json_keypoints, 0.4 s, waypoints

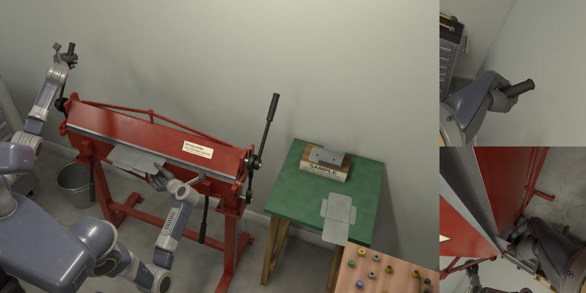R 578 -81 825, 40 87 29, 19 23 -95, 0, tips 15 40 124, 24 51 124, 4 51 125, -12 51 122, -27 49 108. L 841 454 1047, 95 -9 -30, -7 -100 6, 0, tips 16 -46 122, 21 -53 125, 5 -47 124, -12 -47 122, -28 -49 109. Base. Camera -290 -723 1945, 66 28 -69, 39 -92 0
{"right": {"points": [530.4, -185.1, 789.7, 576.5, -83.1, 834.1, 580.3, -78.4, 815.0], "thumb": [15.3, 40.4, 123.9], "index": [23.5, 50.5, 124.5], "middle": [4.5, 51.3, 125.3], "ring": [-12.1, 51.0, 122.2], "little": [-27.4, 48.6, 108.2]}, "left": {"points": [727.2, 464.2, 1083.4, 840.4, 444.0, 1047.4, 841.8, 463.9, 1046.3], "thumb": [16.0, -45.9, 122.0], "index": [21.0, -53.3, 125.4], "middle": [5.2, -47.1, 124.3], "ring": [-12.4, -47.2, 121.9], "little": [-28.1, -49.3, 109.0]}, "base": [0.0, 0.0, 0.000]}

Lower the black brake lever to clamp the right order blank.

{"right": {"points": [529.4, -184.4, 792.5, 577.3, -82.6, 835.4, 579.9, -77.7, 816.2], "thumb": [19.3, 70.4, 107.9], "index": [19.5, 35.5, 116.4], "middle": [4.9, 41.9, 120.1], "ring": [-11.6, 47.7, 120.8], "little": [-27.0, 49.2, 109.1]}, "left": {"points": [679.0, 466.6, 1099.9, 795.3, 446.5, 1076.0, 796.9, 466.4, 1075.3], "thumb": [19.3, -69.9, 109.3], "index": [19.6, -34.7, 117.2], "middle": [5.1, -40.3, 120.4], "ring": [-12.4, -47.1, 121.9], "little": [-27.0, -48.3, 109.0]}, "base": [0.4, 0.0, -0.001]}
